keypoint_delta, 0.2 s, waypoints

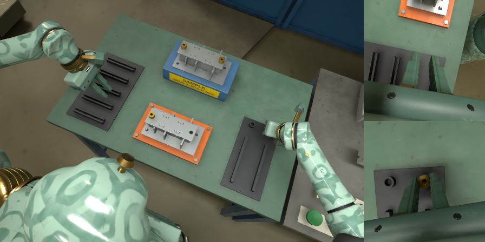R 369 811 306, 11 90 43, 97 0 -24, 18. L -202 702 383, 41 90 -17, -39 1 -92, 17. Base. Camera 859, 5 92 38, 100 -5 0

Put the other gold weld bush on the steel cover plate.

R496461500516499494481499504 L500500502500499497500499497 B500500500
